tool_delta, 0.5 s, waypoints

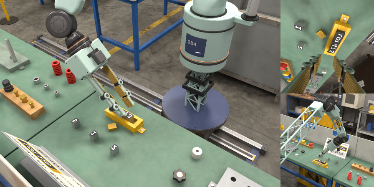R -76 630 643, 54 77 -33, 49 3 87, 44. Camera 735, -2 67 75, 100 3 0

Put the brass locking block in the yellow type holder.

R533458477457500446500
